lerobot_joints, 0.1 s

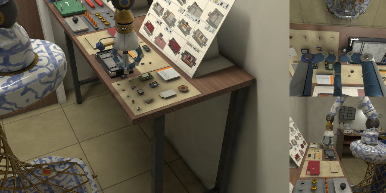R joints 13 28 -2 127 3 25 -81, 408 -98 840, 0 0 -100, 46 89 0, 11, tips 0 -14 131, 11 7 131, -12 7 131. Torso joints 526. Base. Camera 36 -980 1436, 36 72 -60, 89 -45 -2
{"j1.pos": 13.5, "j2.pos": 27.6, "j3.pos": -2.5, "j4.pos": 126.9, "j5.pos": 2.7, "j6.pos": 25.4, "j7.pos": -80.8, "grip.pos": 8, "thumb_x.pos": 0.0, "thumb_y.pos": -14.0, "thumb_z.pos": 131.5, "index_x.pos": 11.5, "index_y.pos": 6.5, "index_z.pos": 131.5, "middle_x.pos": -11.7, "middle_y.pos": 6.8, "middle_z.pos": 131.2, "t1.pos": 525.8, "forward.pos": 0.0, "left.pos": 0.0, "turn_left.pos": 0.0}

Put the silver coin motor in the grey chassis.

{"j1.pos": 15.0, "j2.pos": 29.6, "j3.pos": -3.3, "j4.pos": 126.2, "j5.pos": 2.9, "j6.pos": 24.1, "j7.pos": -80.8, "grip.pos": 6, "thumb_x.pos": 0.0, "thumb_y.pos": -12.0, "thumb_z.pos": 131.5, "index_x.pos": 9.5, "index_y.pos": 5.5, "index_z.pos": 130.5, "middle_x.pos": -9.7, "middle_y.pos": 5.8, "middle_z.pos": 130.2, "t1.pos": 525.8, "forward.pos": 0.0, "left.pos": -0.1, "turn_left.pos": 0.0}
